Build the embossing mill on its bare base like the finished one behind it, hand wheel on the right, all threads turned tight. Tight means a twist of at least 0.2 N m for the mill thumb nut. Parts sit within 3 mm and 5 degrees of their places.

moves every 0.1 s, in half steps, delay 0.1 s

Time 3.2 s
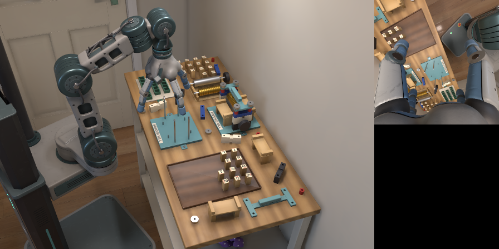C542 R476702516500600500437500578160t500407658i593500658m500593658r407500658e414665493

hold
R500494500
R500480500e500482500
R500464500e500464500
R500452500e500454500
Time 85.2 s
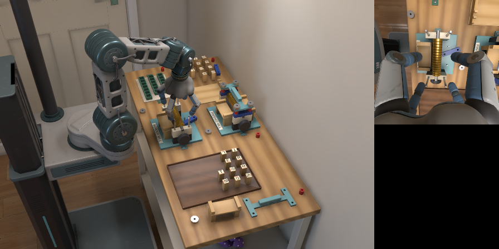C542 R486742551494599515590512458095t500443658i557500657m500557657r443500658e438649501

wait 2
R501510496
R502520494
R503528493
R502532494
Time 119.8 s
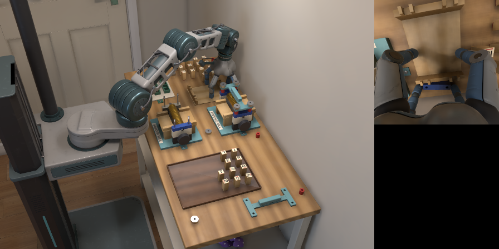C542 R532773620494600499559504580113t500434657i567500658m500567658r433500658e489687570

Rt500505500i496500500m500501500r499500500
Rt500503500i496500500
Rm500496500r504500500
Rt500505500i493500500m500490500r510500500
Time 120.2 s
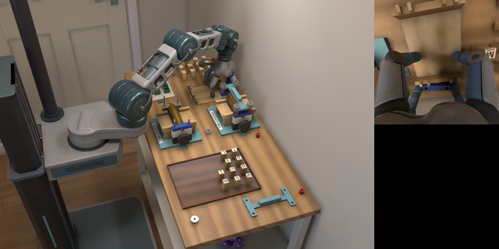C542 R532774620494600500559504580105t500442657i560500658m500566658r434500658e489688570

Rt500508499i488500498m500485499r515500499
Rm500486499r514500499
R500498500t500496500i503500500m500493500r507500500
R500478500t500494501m500492500r508500500e499498493
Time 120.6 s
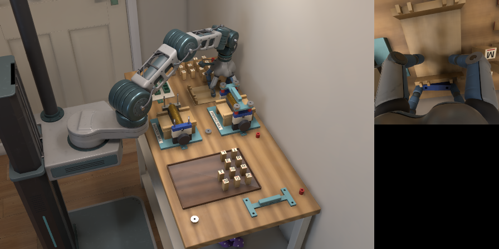C542 R532774620494600499559504580095t500449657i549500656m500563658r436500658e489688570

R498452499i507500501m500491500r509500500
R488420491500508500500m500490499r511500499
R475398486498518499500m500488499r512500499
R462388476498528499500m500487499r513500499
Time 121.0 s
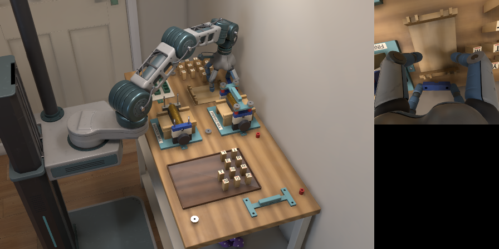C542 R531762619494600500562504578102t500443658i557500658m500564657r436500657e487684568

R451390467500536500500m500486499r514500499
R439404458500544500500m500485499r515500499
R427420451500552500500m500484499r516500499
R411450443499564502500m500483499r517500499
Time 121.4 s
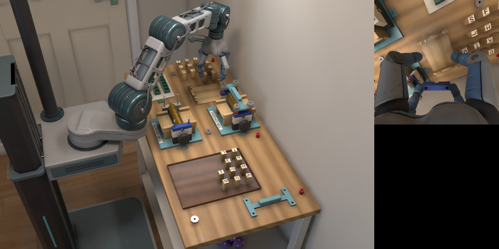C542 R520741613496600501581503558101t500443658i557500658m500563657r437500657e478668559

R399476436499574502500m500482499r518500499
R392492431499578502500m500481499r520500499
R392496431501578503500m500480499r521500499
R396498432501576503500m500478498r521500498
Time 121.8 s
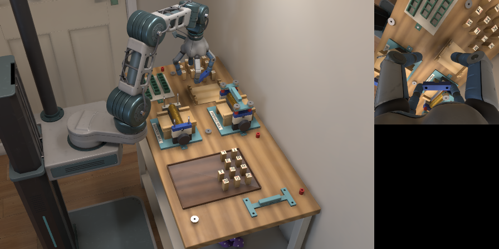C542 R499736600497600504599503510101t500443658i557500658m500563657r437500657e463655542

R403498435501570503500m500477498r522500498
R419498448499558502500m500476498r523500498
R438498460499546504500m500475497r524500497
R459500473499532504500m500474497r525500497
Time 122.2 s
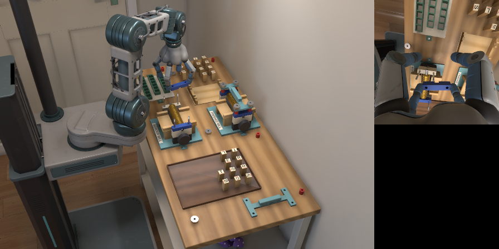C542 R480736589499600506594503465101t500443658i557500658m500563658r438500658e450649525

R474500483499518502500m500473497r526500497
R488500493499508502500m500472497r527500497
R494500498m500471496r528500496
Rm500470496r529500496
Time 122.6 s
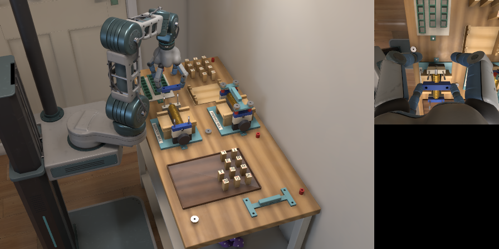C542 R475736586498600506589504454101t500443658i557500658m500563658r438500658e447649520

R501500498500500500500m500469495
Rr530500495
Rm500468495r531500495
Rm500467494r532500495
Rm500466494r533500494
Rm500465494r534500494
Rr535500494
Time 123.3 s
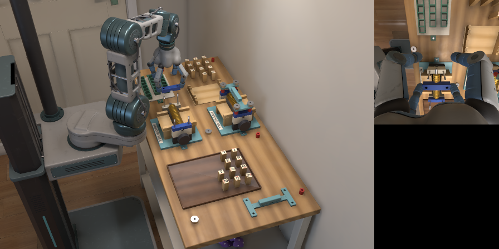C542 R475736585498600506589504454100t500443658i557500658m500562657r438500658e447649520

Rm500464493r536500493
R500506500m500463493r537500493
R500522500m500462492
R500532500m500461492r538500492
R500528500m500460492r539500492
R500524500m500460491r540500491
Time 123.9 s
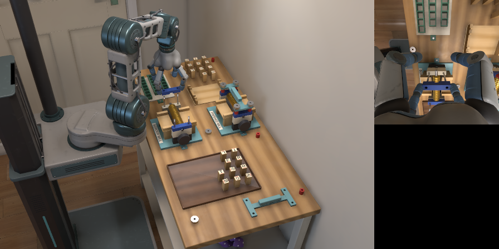C542 R475740586498600506589504454100t500443658i557500658m500562657r438500658e447649521

R500532500m500459491r541500491
R499546497m500458491r542500491
R502558501m500458490r542500490
R499548502t500488500i513500500m500468495r532500495e513508516
